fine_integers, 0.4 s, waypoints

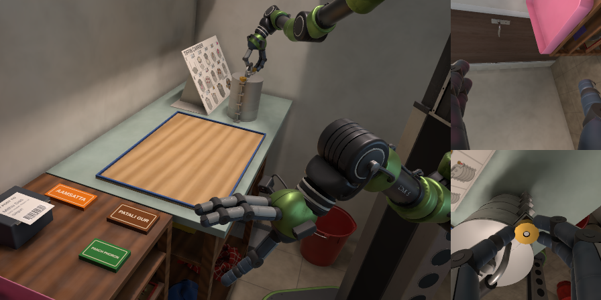R 185 -863 207, 0 0 -100, -94 -33 0, 22, tips 0 -21 144, 12 17 145, -12 19 146. L 565 316 294, 92 19 -34, -33 -6 -94, 126, tips 0 75 145, 12 -74 147, -12 -74 147. Base. Camera 672 670 663, -22 -84 -49, -97 19 12
18503,-86255,20672,25568,-18206,-17,2204,0,-2103,14367,1151,1674,14533,-1152,1948,14612,56522,31602,29378,-15641,12860,-9020,12610,0,7518,14543,1152,-7407,14654,-1151,-7407,14654,0,0,0

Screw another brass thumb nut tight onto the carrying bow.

18333,-86213,20678,23536,-20766,-62,419,0,922,12813,1151,-751,13476,-1151,-539,13523,56512,31614,29385,-15648,12855,-9030,12610,0,7519,14542,1152,-7410,14652,-1151,-7410,14652,-6,8,2
